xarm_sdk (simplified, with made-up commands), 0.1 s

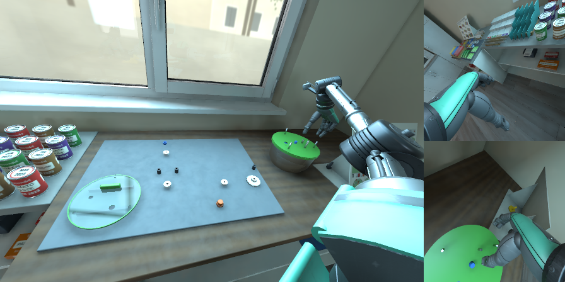R 322 -827 172, 4 15 -99, -40 -90 -15, 81, tips 15 -1 124, 23 95 125, 6 95 125, -10 40 66, -22 39 60. L 388 429 212, 0 0 -100, -86 -51 0, 96, tips 15 12 123, 21 -106 124, 4 -106 125, -13 -107 122, -28 -104 102. Base. Head -39 25. Camera 163 -58 466, 61 -57 -55, -62 -78 13
right.set_servo_cartesian([322.0, -826.8, 172.1, -171.2, 1.3, -23.9])
right.set_gripper_position(721)
right.move_thumb(14.6, -1.4, 123.9)
right.move_index(23.3, 94.9, 125.4)
right.move_middle(6.0, 95.0, 125.4)
right.move_ring(-10.2, 40.3, 66.4)
right.move_little(-21.5, 39.1, 59.6)
left.set_servo_cartesian([388.1, 429.3, 212.2, 179.7, -0.1, -59.6])
left.set_gripper_position(850)
left.move_thumb(15.1, 12.0, 123.1)
left.move_index(21.1, -105.7, 124.2)
left.move_middle(4.0, -106.2, 125.3)
left.move_ring(-12.5, -106.9, 121.5)
left.move_little(-28.1, -104.4, 102.2)
base.move(0.0, 0.0, 0.0)
head.move(-39.0, 24.6)

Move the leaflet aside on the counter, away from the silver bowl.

right.set_servo_cartesian([321.8, -827.0, 172.0, -171.3, 1.3, -23.9])
right.move_thumb(14.6, -1.5, 123.9)
right.move_index(23.3, 94.8, 125.4)
right.move_middle(6.0, 95.5, 125.4)
right.move_little(-20.7, 39.2, 59.3)
left.set_servo_cartesian([388.2, 429.2, 212.3, 179.7, -0.1, -59.6])
base.move(-0.5, -0.9, 0.0)
